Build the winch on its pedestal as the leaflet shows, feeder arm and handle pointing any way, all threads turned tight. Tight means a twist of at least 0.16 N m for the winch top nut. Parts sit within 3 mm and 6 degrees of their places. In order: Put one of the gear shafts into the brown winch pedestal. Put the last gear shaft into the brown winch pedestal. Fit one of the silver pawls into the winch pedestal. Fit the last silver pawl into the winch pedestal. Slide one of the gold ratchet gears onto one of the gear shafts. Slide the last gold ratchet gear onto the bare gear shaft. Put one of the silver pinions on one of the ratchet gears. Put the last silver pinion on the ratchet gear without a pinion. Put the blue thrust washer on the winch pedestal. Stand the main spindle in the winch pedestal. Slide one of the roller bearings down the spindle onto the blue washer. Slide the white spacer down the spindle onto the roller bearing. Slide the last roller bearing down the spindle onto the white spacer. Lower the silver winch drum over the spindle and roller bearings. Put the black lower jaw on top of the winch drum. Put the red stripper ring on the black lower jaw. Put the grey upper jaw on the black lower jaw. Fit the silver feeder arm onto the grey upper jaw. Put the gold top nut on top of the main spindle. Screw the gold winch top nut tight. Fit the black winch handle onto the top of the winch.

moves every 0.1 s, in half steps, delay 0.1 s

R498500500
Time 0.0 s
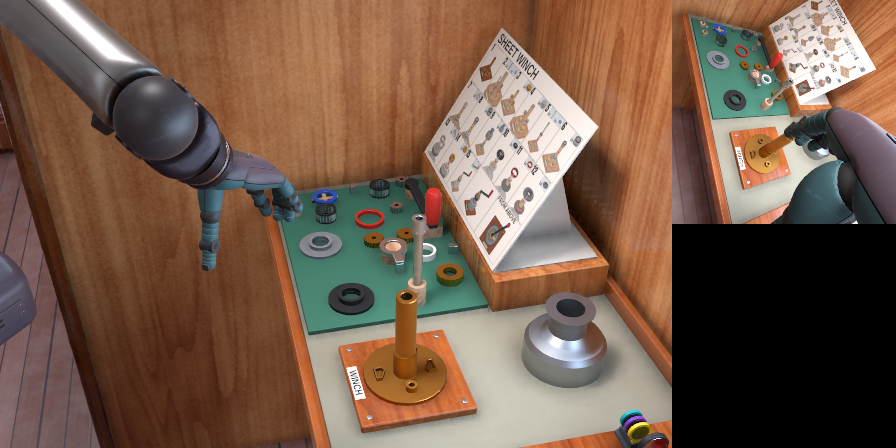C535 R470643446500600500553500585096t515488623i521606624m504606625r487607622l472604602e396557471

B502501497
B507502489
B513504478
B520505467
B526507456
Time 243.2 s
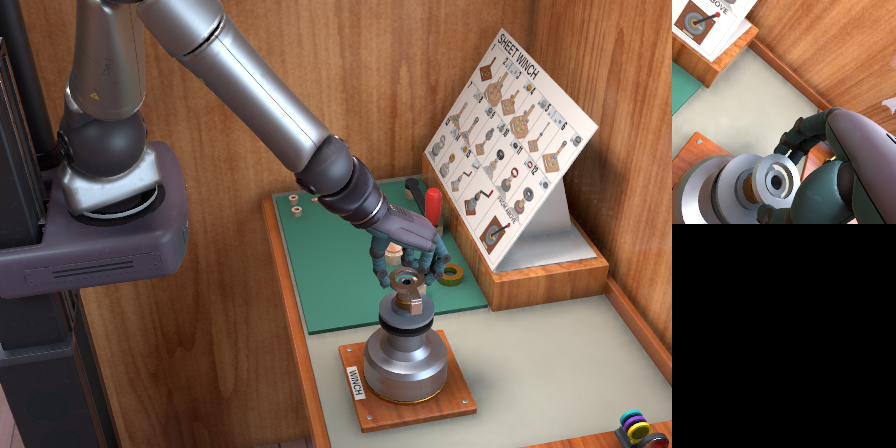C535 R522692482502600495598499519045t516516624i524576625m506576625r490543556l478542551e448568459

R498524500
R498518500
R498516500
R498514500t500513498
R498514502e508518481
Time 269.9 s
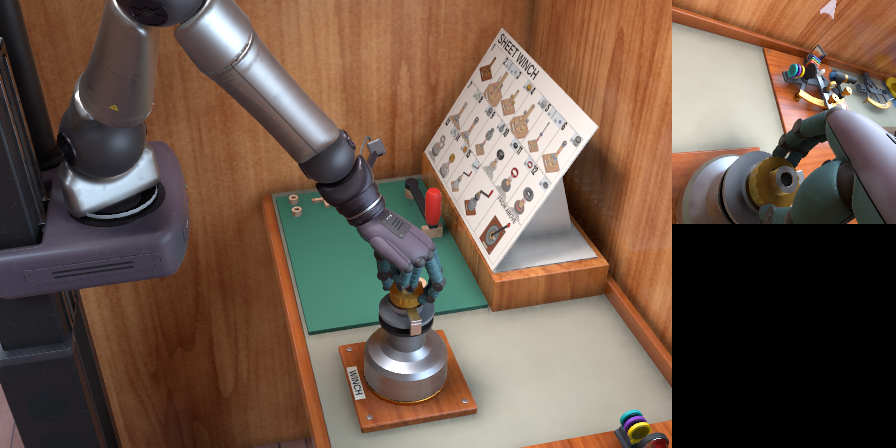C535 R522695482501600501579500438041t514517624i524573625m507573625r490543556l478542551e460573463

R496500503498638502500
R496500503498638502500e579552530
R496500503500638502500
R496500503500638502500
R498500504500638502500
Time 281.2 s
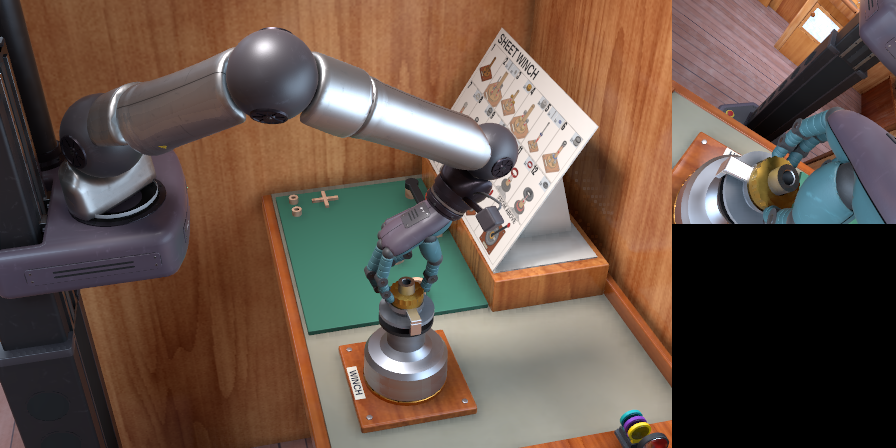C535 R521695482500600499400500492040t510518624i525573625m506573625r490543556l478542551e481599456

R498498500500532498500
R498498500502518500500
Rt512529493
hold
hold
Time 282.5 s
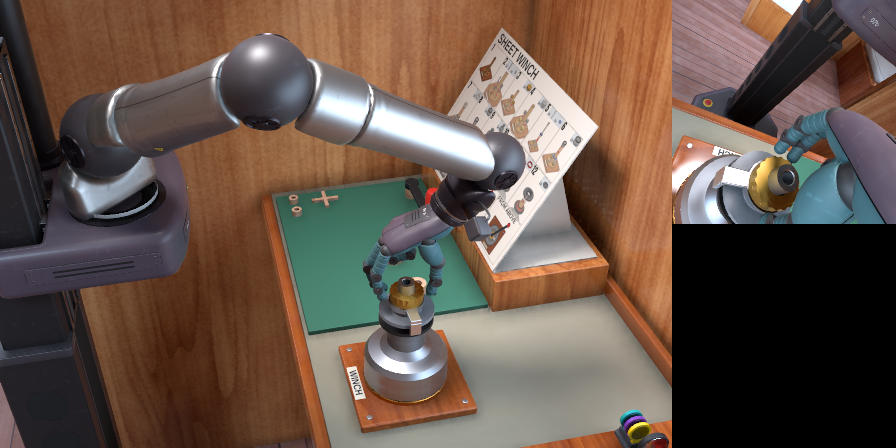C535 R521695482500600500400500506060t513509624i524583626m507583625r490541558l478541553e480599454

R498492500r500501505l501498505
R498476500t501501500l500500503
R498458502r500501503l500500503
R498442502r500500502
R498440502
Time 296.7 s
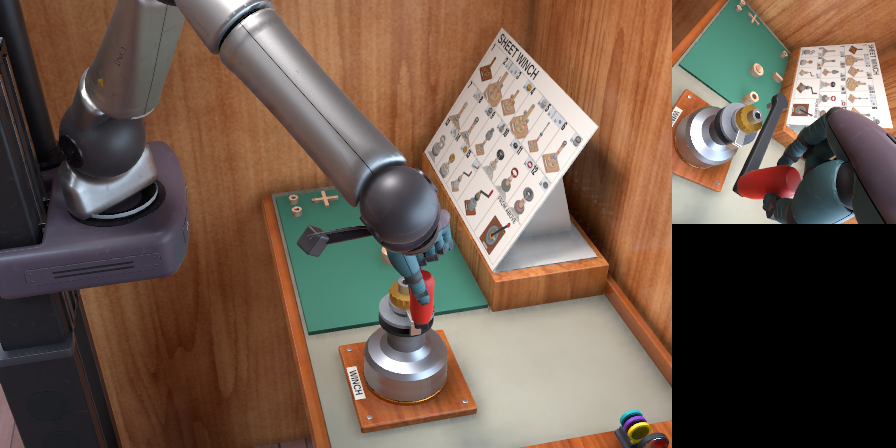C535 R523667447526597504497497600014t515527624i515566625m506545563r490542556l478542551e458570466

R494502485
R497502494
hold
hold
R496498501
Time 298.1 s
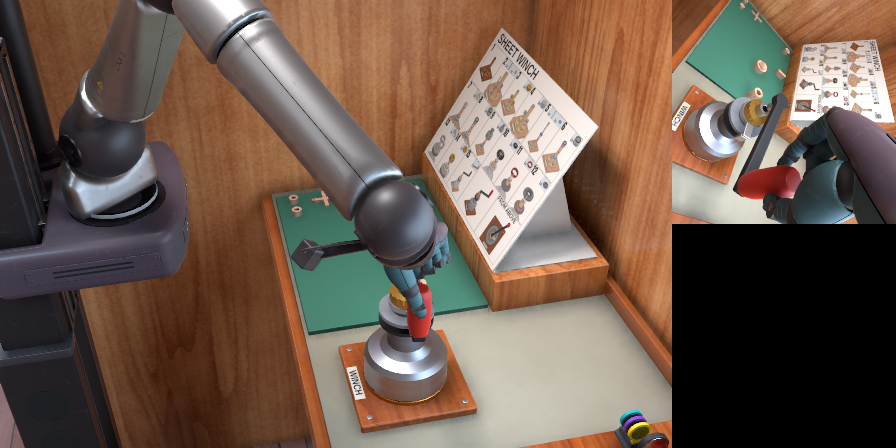C535 R522668444526597503498497600014t515527624i515566625m506545563r490542556l478542551e459571465

R496500499
R496502499
R494504497
R494504497
R496506498
R496508499
R498510500
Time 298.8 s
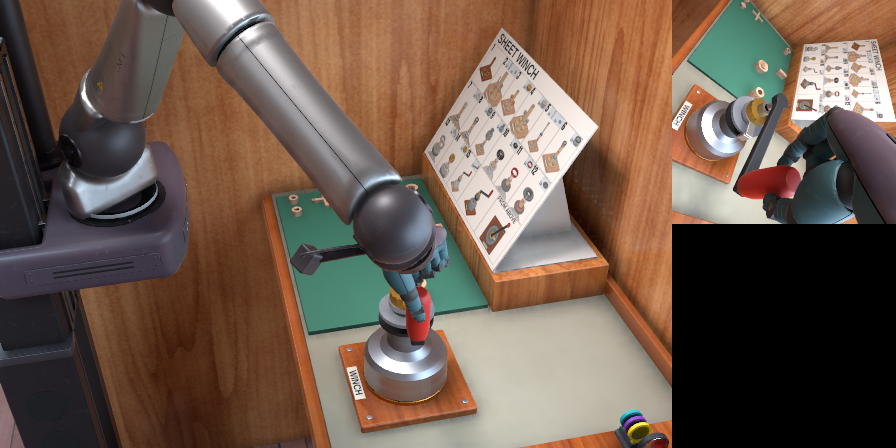C535 R522669444526597503498497600014t515527624i515566625m506545563r490542556l478542551e459571464

R498510502
R498510502
R496510501
hold
hold
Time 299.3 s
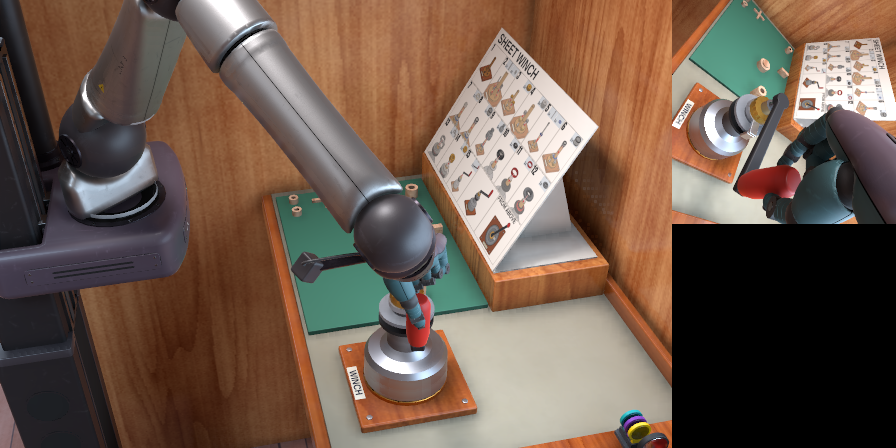C535 R522672444526597503498497600014t515527624i515566625m506545563r490542556l478542551e460572463

hold
hold
R498500502
R498504504
R498508504
R498510504
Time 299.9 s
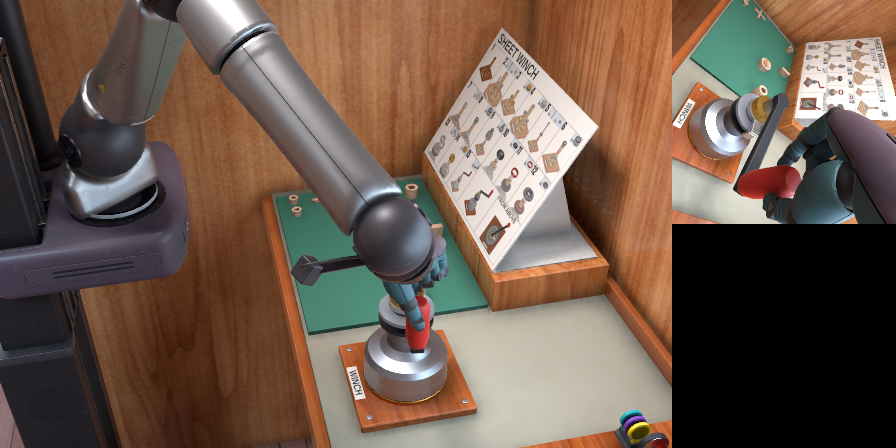C535 R522673444526597503498497600014t515527624i515566625m506545563r490542556l478542551e460573463

R498512502
R498510502
R496508501
R496502501
hold
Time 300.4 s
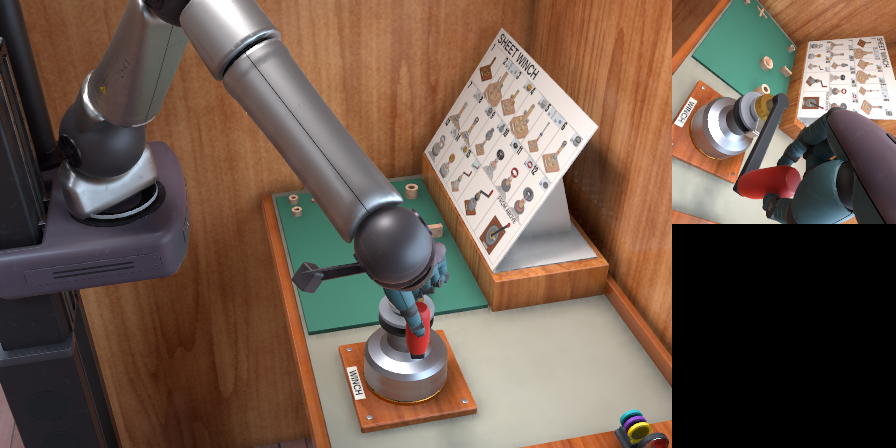C535 R522675444526597503498497600014t515527624i515566625m506545563r490542556l478542551e461573463

hold
Rt502513496i502487496r500501500
Rt501504499i501496499r500501500
Rt500499500i500501500r500499500
R498498502t500497500i500503500r500499500
Rt500496500i500505500
Rt500491500i500509500m500499505r500499504l500499503
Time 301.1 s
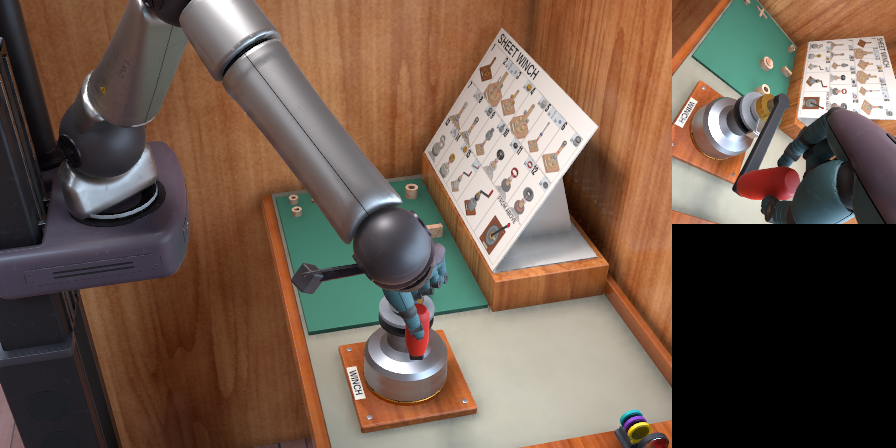C535 R522675444526597503498497600020t515523625i515569625m506545563r490542556l478542551e461573463

Rt500493500m500498507
Rt500496500m500498507r500499507l501498506
Ri500501500m500500506l500499503
Rt500501500m500500505r500500504
R498496500r500500502l500500502
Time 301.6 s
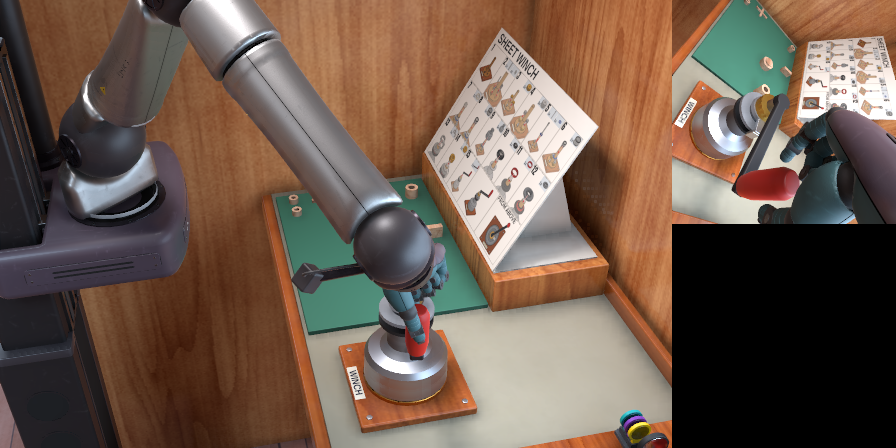C535 R522675444526597503498497600028t515517625i515576625m506544573r490540564l478540556e461573463

R498478502r500500502
R496456501t500494500i500506500
R491436505t500482500i500517500l501500502
R483426508t500472499i500526499
R466420516t500477498i500522498
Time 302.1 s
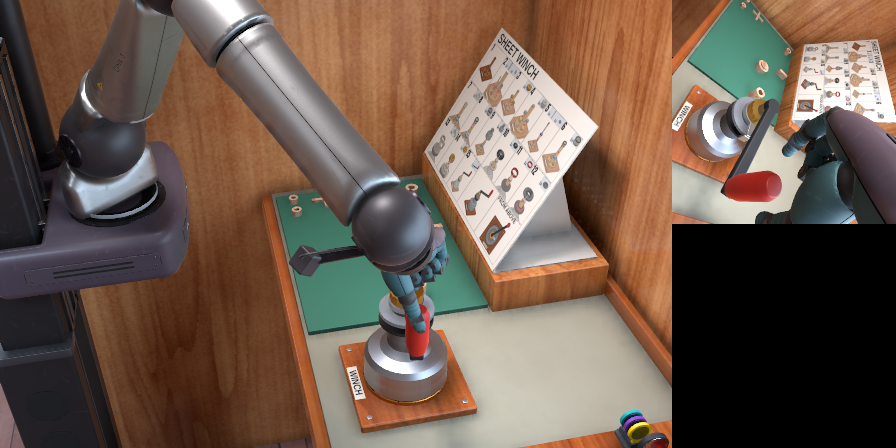C535 R521666445526597503498497600054t515500625i515594626m506543574r490540566l479539559e457570465

R447420523
R436422528
R432426530
R442438525
R453452520
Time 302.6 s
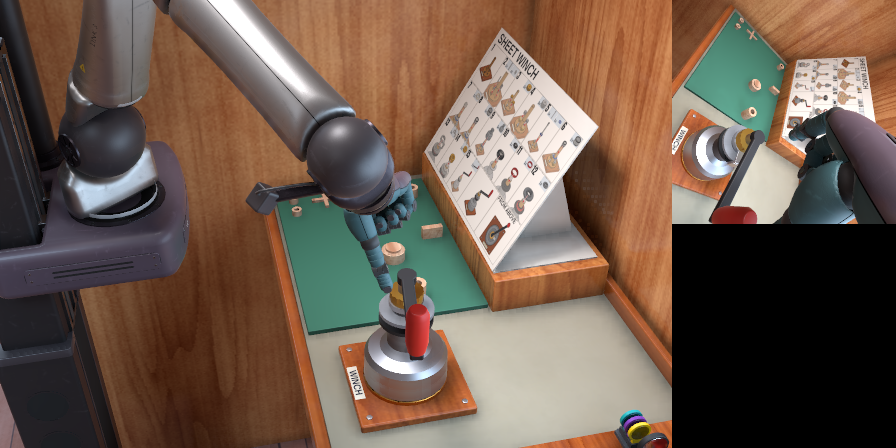C535 R509650450526596503498497600072t515487623i515606624m506543574r490540566l479539559e444560475

R472472513
hold
hold
hold
hold
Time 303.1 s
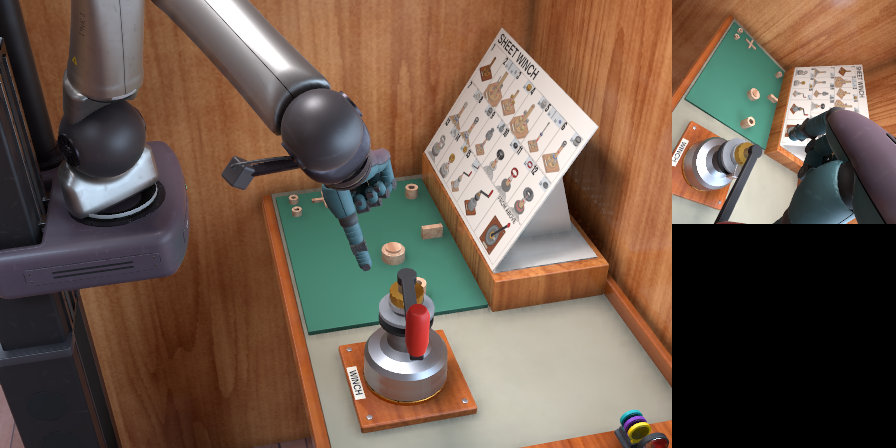C535 R506647451526597503498497600072t515487623i515606624m506543574r490540566l479539559e441558478

hold
hold
hold
hold
hold
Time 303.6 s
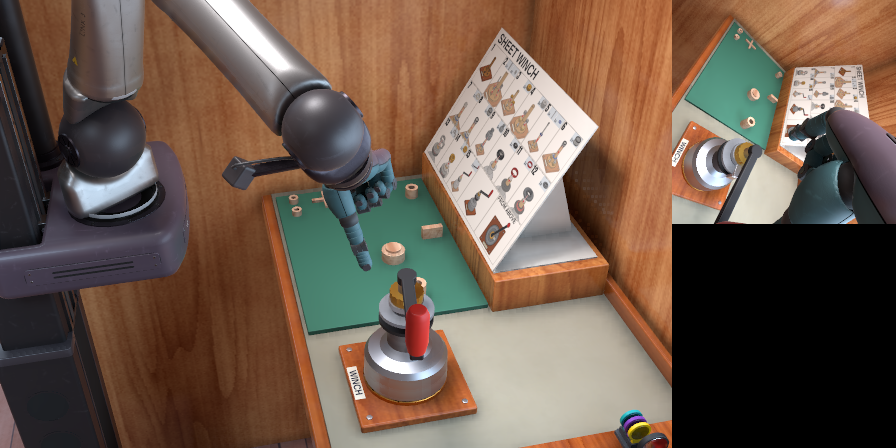C535 R506647451526597503498497600072t515487623i515606624m506543574r490540566l479539559e441558478

done
